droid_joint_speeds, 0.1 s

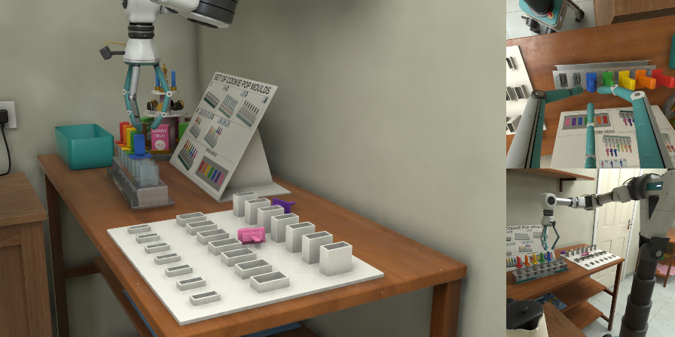R joints 59 57 -62 91 -106 91 -145, 530 -306 171, 2 2 -100, 99 -10 1, 33, tips 0 -24 199, 20 11 200, -20 11 200. Torso joints 526. Base. Camera -843 -681 419, 97 8 -25, 8 -100 0

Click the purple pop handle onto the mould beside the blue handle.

[-0.16, 0.43, 0.14, 0.22, 0.04, -0.01, 1.36, 0.76, 0.000, 0.000, 0.000, 0.000, 0.000, 0.000, 0.000, 0.000, 0.000, 0.000, 0.000, 0.000, 0.00]
